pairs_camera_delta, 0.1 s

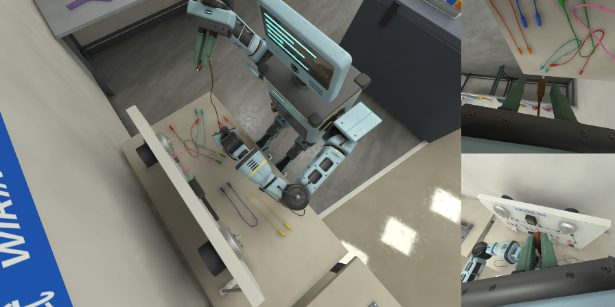R -77 -244 552, -30 88 38, -91 -38 16, 11. L -41 -102 1017, -23 -30 93, -94 33 -13, 44. Base. Camera 1133, -1 -37 -93

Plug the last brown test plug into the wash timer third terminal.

R: position x=+0 y=+0 z=+0 grip=-11 | L: position x=+0 y=+0 z=+0 rotation rx=+0.4 ry=+0.3 rz=-0.1 grip=-40 | base forward=+0 left=+0 turn_left=+0.0
